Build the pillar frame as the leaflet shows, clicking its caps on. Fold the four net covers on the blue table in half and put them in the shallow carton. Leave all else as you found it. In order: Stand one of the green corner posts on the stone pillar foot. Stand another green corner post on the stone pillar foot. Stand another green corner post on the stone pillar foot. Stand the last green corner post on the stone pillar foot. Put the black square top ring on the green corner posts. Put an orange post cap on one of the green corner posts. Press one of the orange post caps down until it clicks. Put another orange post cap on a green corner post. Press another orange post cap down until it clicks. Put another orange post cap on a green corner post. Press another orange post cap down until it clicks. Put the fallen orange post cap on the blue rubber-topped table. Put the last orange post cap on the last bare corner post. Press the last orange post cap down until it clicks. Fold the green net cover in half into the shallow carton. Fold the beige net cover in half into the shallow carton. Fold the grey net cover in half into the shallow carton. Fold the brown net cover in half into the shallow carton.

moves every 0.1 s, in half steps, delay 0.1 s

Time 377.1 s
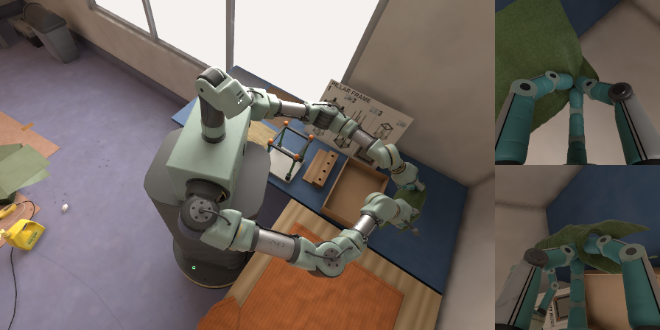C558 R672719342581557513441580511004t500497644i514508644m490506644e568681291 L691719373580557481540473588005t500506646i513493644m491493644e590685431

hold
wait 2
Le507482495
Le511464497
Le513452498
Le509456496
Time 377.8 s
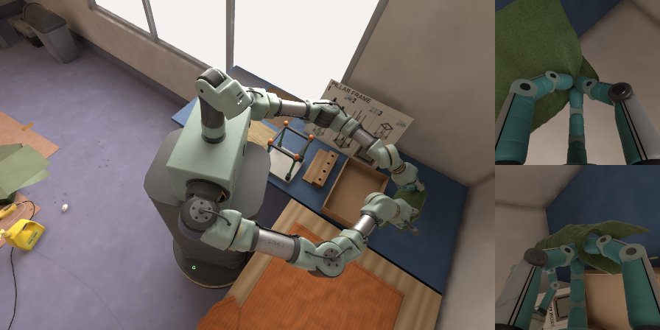C558 R672719342581557513441580511004t500497644i514508644m490506644e568681291 L691719373580557482540473588005t500506646i513493644m491493644e591683431

R496496498 Le508456493
Le507458490
Le510454485
Le508462484
hold
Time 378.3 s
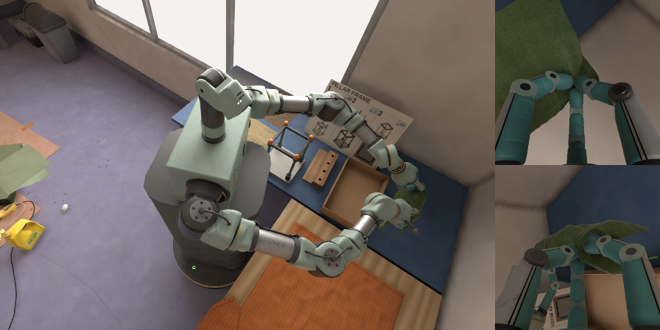C558 R672719342581557513441580511004t500497644i514508644m490506644e568681291 L691719373580557481540473588005t500506646i513493644m491493644e593673432

hold
hold
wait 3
R499520502 L498520504
R502542505 L501542507
R503562511 L503564511
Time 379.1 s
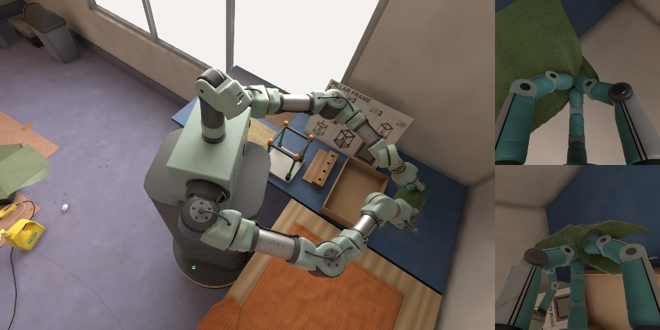C558 R672719342581557513441580511004t500497644i514508644m490506644e568681291 L691719373580557481540473588005t500506646i513493644m491493644e593670431

R505566512503498499500 L505568512503498499500
R505568512 L505568512
R501566512502498501500 L501564512
R486552518501500507500 L485552519504498505500
R469536524501500512500 L469536524505498512500
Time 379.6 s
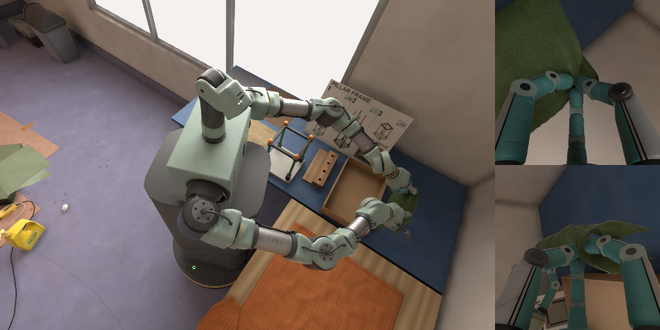C558 R674733344581557514441580511004t500497644i514508644m490506644e567690297 L693733376580557483539472588005t500506646i513493644m491493644e592679429

R456522531500498516500 L455522528507498517500e497488523
R449518532500498521500 L450518530506500519500e499482527
R450518530500498521500 L449516532506500519500
R450518530500498521500 L449520532508500520500
R452518531500498521500e503490511 L451518533508498520500
